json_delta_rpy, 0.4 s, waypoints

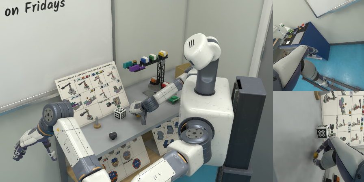R 386 -469 25, -8 -62 -78, 99 -14 1, 10, tips 15 29 124, 15 63 125, 6 44 68, -10 40 61, -21 40 55. L 599 309 332, 0 0 -100, -100 0 0, 96, tips 15 12 123, 21 -106 124, 4 -106 125, -13 -107 122, -28 -104 102. Base. Camera 121 1047 1039, 16 -86 -48, -98 -19 1

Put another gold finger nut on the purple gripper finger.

{"right": {"position": {"x": 0.1, "y": -1.5, "z": 3.4}, "rotation": {"roll": 17.8, "pitch": -2.4, "yaw": -0.4}, "grip": 0.00, "thumb": {"thumb_x": 0.0, "thumb_y": 8.5, "thumb_z": -2.0}, "index": {"index_x": 0.9, "index_y": -7.9, "index_z": -2.0}, "middle": {"middle_x": 0.0, "middle_y": 0.1, "middle_z": -3.2}, "ring": {"ring_x": 0.0, "ring_y": 1.3, "ring_z": -2.4}, "little": {"little_x": -0.4, "little_y": 0.9, "little_z": -2.1}}, "left": {"position": {"x": -0.1, "y": 0.2, "z": 0.0}}, "base": {"forward": -0.5, "left": -0.6, "turn_left": 0.0}}
